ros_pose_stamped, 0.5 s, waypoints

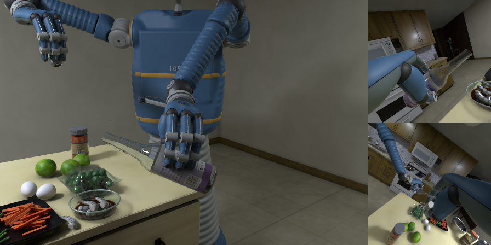R 694 -340 376, 28 32 -90, 60 68 43, 22, tips 27 52 197, 37 99 199, 7 100 199, -22 95 194. L 1016 98 132, 59 -5 -81, -78 -32 -54, 68, tips 28 -25 198, 37 -118 199, 7 -120 200, -22 -119 194. Camera 1937 238 489, -96 -11 -25, -11 99 0
right_pose: {position: {x: 0.6935, y: -0.3403, z: 0.3760}, orientation: {x: 0.344, y: 0.913, z: 0.204, w: 0.076}}
right_gripper: {position: 0.0220}
right_thumb: {thumb_x: 0.0267, thumb_y: 0.0516, thumb_z: 0.1975}
right_index: {index_x: 0.0371, index_y: 0.0992, index_z: 0.1993}
right_middle: {middle_x: 0.0070, middle_y: 0.0997, middle_z: 0.1991}
right_ring: {ring_x: -0.0217, ring_y: 0.0948, ring_z: 0.1937}
left_pose: {position: {x: 1.0161, y: 0.0981, z: 0.1321}, orientation: {x: -0.770, y: 0.558, z: -0.263, w: 0.161}}
left_gripper: {position: 0.0679}
left_thumb: {thumb_x: 0.0283, thumb_y: -0.0251, thumb_z: 0.1980}
left_index: {index_x: 0.0372, index_y: -0.1177, index_z: 0.1993}
left_middle: {middle_x: 0.0072, middle_y: -0.1201, middle_z: 0.1996}
left_ring: {ring_x: -0.0218, ring_y: -0.1187, ring_z: 0.1935}

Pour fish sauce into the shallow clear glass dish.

right_pose: {position: {x: 0.6941, y: -0.3368, z: 0.3760}, orientation: {x: 0.339, y: 0.916, z: 0.202, w: 0.077}}
right_gripper: {position: 0.0067}
right_thumb: {thumb_x: 0.0286, thumb_y: 0.0701, thumb_z: 0.1923}
right_index: {index_x: 0.0365, index_y: 0.0866, index_z: 0.1953}
right_middle: {middle_x: 0.0073, middle_y: 0.0919, middle_z: 0.1963}
right_ring: {ring_x: -0.0217, ring_y: 0.0947, ring_z: 0.1937}
left_pose: {position: {x: 0.9182, y: 0.0439, z: 0.1798}, orientation: {x: -0.780, y: 0.470, z: -0.413, w: -0.005}}
left_gripper: {position: 0.0533}
left_thumb: {thumb_x: 0.0284, thumb_y: -0.0597, thumb_z: 0.1910}
left_index: {index_x: 0.0367, index_y: -0.0984, index_z: 0.1954}
left_middle: {middle_x: 0.0078, middle_y: -0.1089, middle_z: 0.1968}
left_ring: {ring_x: -0.0214, ring_y: -0.1155, ring_z: 0.1931}
